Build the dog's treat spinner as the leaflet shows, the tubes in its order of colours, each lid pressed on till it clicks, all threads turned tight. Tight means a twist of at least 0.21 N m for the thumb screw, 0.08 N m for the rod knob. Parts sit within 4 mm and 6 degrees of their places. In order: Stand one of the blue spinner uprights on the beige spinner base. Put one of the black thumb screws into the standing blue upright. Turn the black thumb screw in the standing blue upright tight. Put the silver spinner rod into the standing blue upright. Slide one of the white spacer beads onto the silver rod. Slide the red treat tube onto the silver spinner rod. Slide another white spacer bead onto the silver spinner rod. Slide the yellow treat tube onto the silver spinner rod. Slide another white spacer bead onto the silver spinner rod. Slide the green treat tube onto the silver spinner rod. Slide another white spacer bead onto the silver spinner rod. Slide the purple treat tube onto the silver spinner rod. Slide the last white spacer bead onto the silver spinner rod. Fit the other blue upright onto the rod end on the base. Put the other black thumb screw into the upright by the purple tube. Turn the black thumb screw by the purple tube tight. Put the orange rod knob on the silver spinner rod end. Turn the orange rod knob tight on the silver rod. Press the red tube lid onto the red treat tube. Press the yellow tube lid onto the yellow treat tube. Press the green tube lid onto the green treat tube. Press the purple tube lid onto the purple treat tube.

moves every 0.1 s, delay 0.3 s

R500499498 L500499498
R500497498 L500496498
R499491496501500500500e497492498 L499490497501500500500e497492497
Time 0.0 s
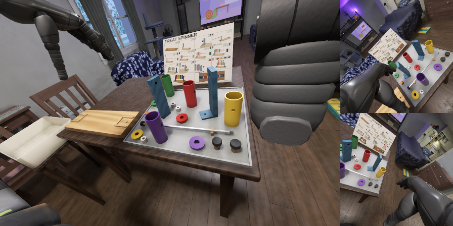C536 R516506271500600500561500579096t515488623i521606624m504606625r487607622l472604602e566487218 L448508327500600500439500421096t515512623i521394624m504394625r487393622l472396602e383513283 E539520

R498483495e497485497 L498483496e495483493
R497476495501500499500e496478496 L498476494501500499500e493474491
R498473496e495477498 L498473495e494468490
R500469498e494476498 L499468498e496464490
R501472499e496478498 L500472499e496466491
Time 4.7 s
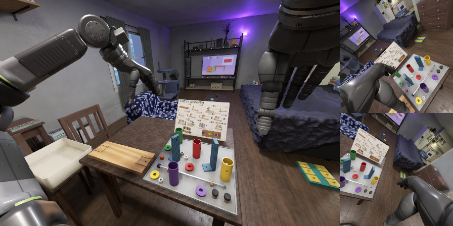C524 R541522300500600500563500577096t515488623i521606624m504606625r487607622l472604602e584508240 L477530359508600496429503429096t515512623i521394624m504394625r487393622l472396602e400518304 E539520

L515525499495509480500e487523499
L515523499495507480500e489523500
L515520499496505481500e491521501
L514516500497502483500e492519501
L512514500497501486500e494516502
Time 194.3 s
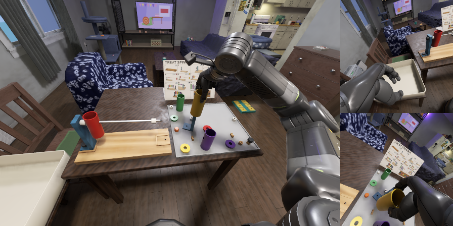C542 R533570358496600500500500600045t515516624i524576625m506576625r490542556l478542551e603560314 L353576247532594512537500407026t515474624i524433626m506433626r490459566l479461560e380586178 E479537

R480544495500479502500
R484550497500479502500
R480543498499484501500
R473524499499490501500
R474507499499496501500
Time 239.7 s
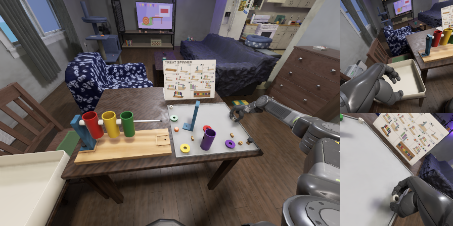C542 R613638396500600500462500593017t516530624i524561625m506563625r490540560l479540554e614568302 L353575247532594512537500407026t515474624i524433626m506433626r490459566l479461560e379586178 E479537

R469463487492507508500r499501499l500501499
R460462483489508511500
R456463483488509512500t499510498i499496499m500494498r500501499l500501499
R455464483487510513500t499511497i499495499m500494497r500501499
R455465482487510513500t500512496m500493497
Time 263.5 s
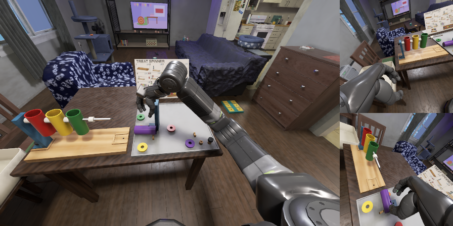C541 R478586350490599496428495569033t515523624i524571625m506570625r490541566l479539560e557589324 L354576247532594513537500407026t515474624i524433626m506433626r490459566l479461560e376586178 E479537

B486464501
B489473501
B494484500
B497493500
hold
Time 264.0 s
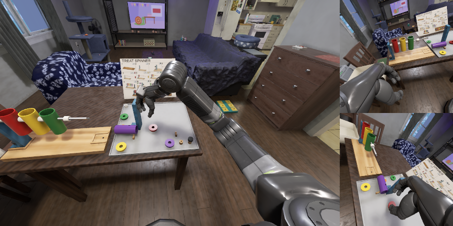C541 R478586350490599496428495569033t515523624i524571625m506570625r490541566l479539560e558589324 L353575247532594513537500407026t515474624i524433626m506433626r490459566l479461560e378587178 E479537

hold
hold
hold
hold
hold
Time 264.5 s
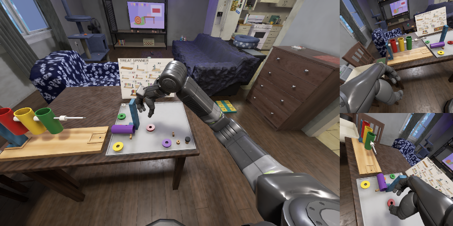C542 R478586350490599496428496569033t515523624i524571625m506570625r490541566l479539560e561589324 L354576247533594513537500407026t515474624i524433626m506433626r490459566l479461560e381586178 E479537

Le499505507
Le499509512
R501499500t500498500i500502500m500502500 Lt500501500i500499500m500499500e499510513
R510496497500503500500t500493500i500507500m500508500 L510503507500501501500t500507500i500493500m500493500e502506503
R521491494500506499500t500487500i500512500m500513500 L521508515499502503500t500512500i500488500m500488500e505502491
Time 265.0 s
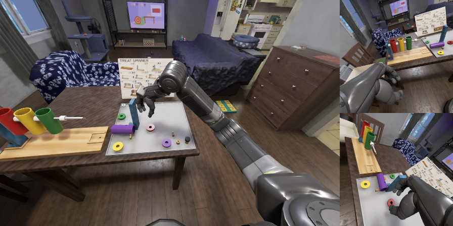C542 R478586350490599496428495569033t515523624i524571625m506570625r490541566l479539560e561588324 L354576247532594513537500407026t515474624i524433626m506433626r490459566l479461560e380587179 E479537

R533485490501510497500t500485500i500515500m500515500e520489502 L533513524499503504500t500516500i500484500m500484500e506502488
R541481488501513497500e533475504 L541516529499503505500t500515500i500485500m500486500e506505493
R546479486500515496500e543463504 L546520534499504505500
R547479486500515496500e547456501 L547520535499504505500
R547480486500515496500e547453496 L547521536500504505500
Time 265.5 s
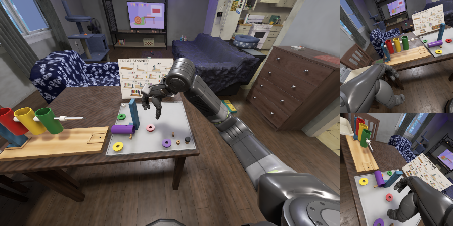C542 R487582347492600498435496576061t515509624i524585626m506585626r490541566l479539560e565587324 L362580254529595511534500406054t515487625i524418626m506418626r490459566l479461560e381589179 E479537

R546480486500515496500e545453491 L546520535500504506500e495498508
R541481487500513497500e537460489 L546520536500504506500e491490511
R533485490500510497500e528470488 L545519536500504505500e484478513
R520491494499506498500e516483492 L538516533500504504500e482469513
R509496498 L530513529500503504500e482466516
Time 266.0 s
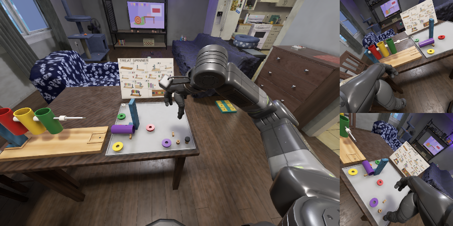C542 R509572340498600500456499590067t515506624i524588625m506588625r490541566l479539560e587566323 L384590271520598507527501404068t515495624i524412626m506412626r490459566l479461560e381590180 E479537

L523510526500502504500e485476522
R500500501500500500500 L521511526500502503500e490495531
L521510530500502503500
L521510533500503503500
L523511538500503504500
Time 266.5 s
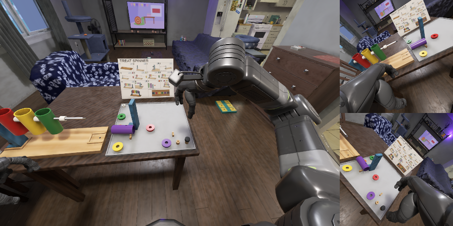C542 R516570338500600500463500593067t515506624i524588625m506588625r490541566l479539560e595559320 L400598285513599504521501402068t515495624i524412626m506412626r490459566l479461560e372576188 E479537

L525512545500504505500
L527513551500504506500
L527513553500504506500
L527514552499504506500
L527514552499504506500
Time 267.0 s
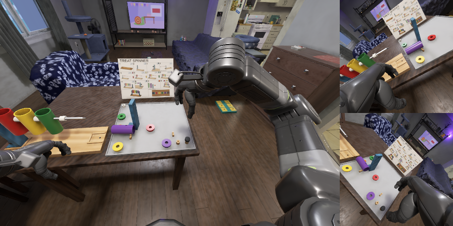C542 R516570338500600500463500593067t515506624i524588625m506588625r490541566l479539560e595559320 L411605304507600503516502401068t515495624i524412626m506412626r490459566l479461560e374590214 E479537

L526514552500504506500
L526514552500504506500
L526514552500504506500
L526514552500504506500
L525515552500504505500
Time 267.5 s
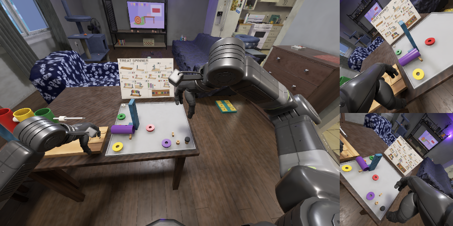C542 R516570338500600500463500593067t515506624i524588625m506588625r490541566l479539560e595559320 L424612330498600501509501400068t515495624i524412626m506412626r490459566l479461560e387597243 E479537

L525515552500504505500
L523514549500504505500
L519511541501503504500
L512508528501502503500
L505504513
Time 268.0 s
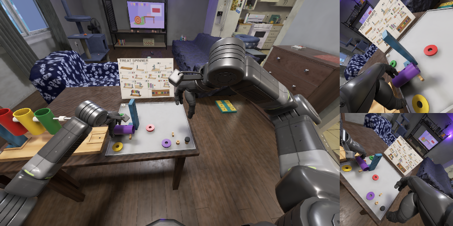C542 R516570338500600500463500593067t515506624i524588625m506588625r490541566l479539560e595559319 L437619356488599499501499400068t515495624i524412626m506412626r490459566l479461560e403595265 E479537

L500501503
hold
hold
hold
hold
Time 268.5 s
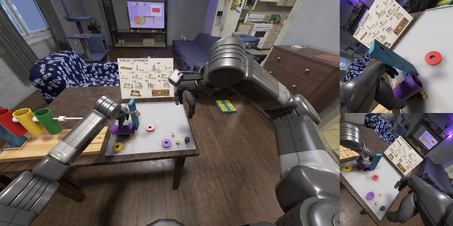C542 R516570337500600500463500593067t515506624i524588625m506588625r490541566l479539560e595559319 L442622366484599500498500400068t515495624i524412626m506412626r490459566l479461560e413592273 E479537

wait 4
R498498498 L498499498
R498498497
L498499498
hold
hold
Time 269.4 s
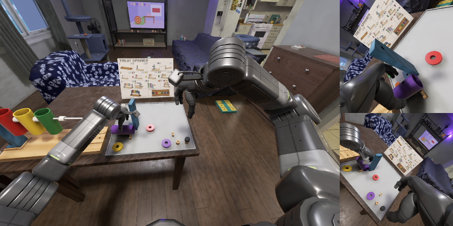C542 R516570337500600500463500593067t515506624i524588625m506588625r490541566l479539560e594559319 L441622366484599500499500400068t515495624i524412626m506412626r490459566l479461560e413592273 E479537

hold
L498513498500501500500
L497526498500502500500
L497530497500502500500
L498520498
L499511498500501500500
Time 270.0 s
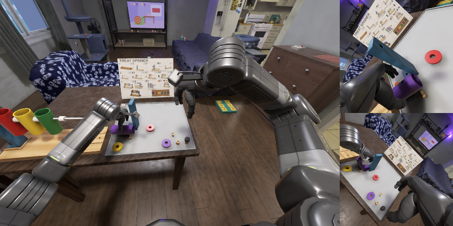C542 R516569337500600500463500593067t515506624i524588625m506588625r490541566l479539560e594558320 L441626365484599500498500400068t515495624i524412626m506412626r490459566l479461560e413593273 E479537

L500503499
hold
Lt500497500i500502500m500503500
Lt500491500i500507500m500508500
Lt500488500i500511500m500512500
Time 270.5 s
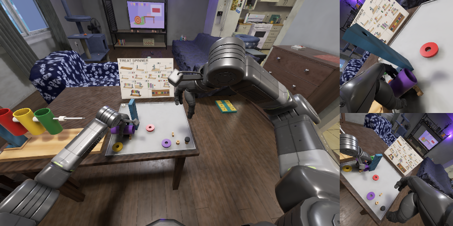C542 R516569337500600500463500593067t515506624i524588625m506588625r490541566l479539560e594558320 L441633365484599500496499400068t515495624i524412626m506412626r490459566l479461560e413597270 E479537

Lt500489500i500511500m500512500
Lt500491500m500506500
Lt500501500i500501500m500501499
Lt501492499i499504499m500505498r500500498l500500499
Lt501483497i499508498m500509497r500500497l500500497
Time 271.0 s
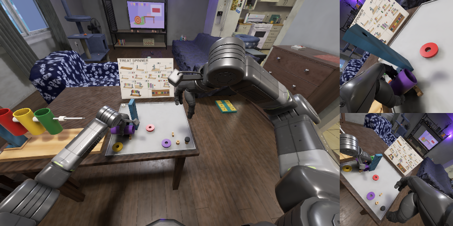C542 R516569337500600500463500593067t515506624i524588625m506588625r490541566l479539560e594558319 L441633365484599500496500400048t515485625i524422626m506422626r490459566l479461560e413597270 E479537

Lt501477495i499511498m500512497l501500497
Lr500500497
Lt501476495i499512498m500513497r500500497l501499497
hold
Lr500500497l500500498
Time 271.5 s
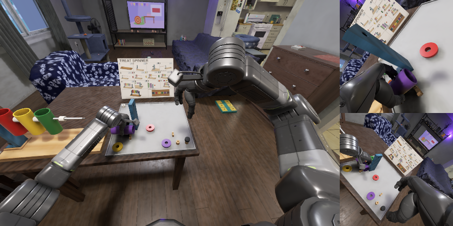C542 R516569337500600500463500593067t515506624i524588625m506588625r490541566l479539560e594558319 L441633365484599500496499400046t515484624i524423625m506423625r490460564l479461557e413597270 E479537

Lr500500497l500500498
L499496498
L499492497r500499497l500499498
L500486496e494494501
L500480494
L501474491r500499499l500499499
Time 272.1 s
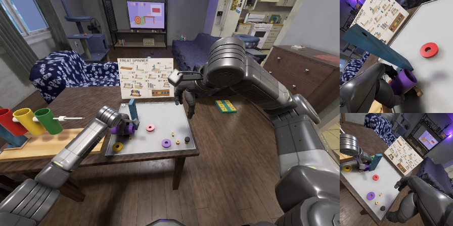C542 R516569337500600500463500593067t515506624i524588625m506588625r490541566l479539560e594558319 L441633365484599500496499400046t515484624i524423625m507423625r490460559l479460553e413597270 E479537

L501469486
L501469484
L501473485r499499499
L501481490
L500490495
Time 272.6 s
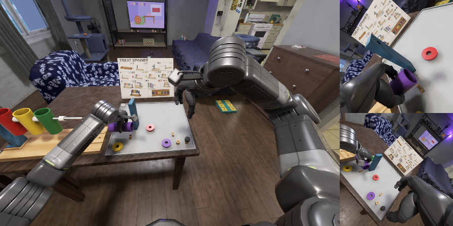C542 R516569337500600500463500593067t515506624i524588625m506588625r490541566l479539560e594558319 L441623361484599500496500400046t515484624i524423625m507423625r490458557l478459551e410594270 E479537

hold
hold
hold
hold
hold
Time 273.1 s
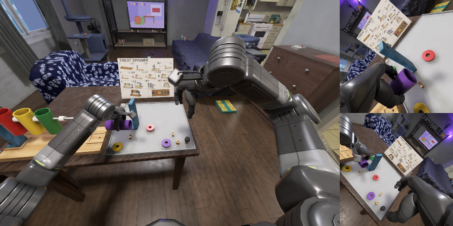C542 R516569337500600500463500593067t515506624i524588625m506588625r490541566l479539560e594558320 L441615358484599500496500400046t515484624i524423625m507423625r489457556l478459551e408592270 E479537

hold
L499488499502498496500
L498476498504495492500
L497464498506493488500
L498459497507492485500
L500459497508491484500
L503465495508491483500
L507474494507491484500
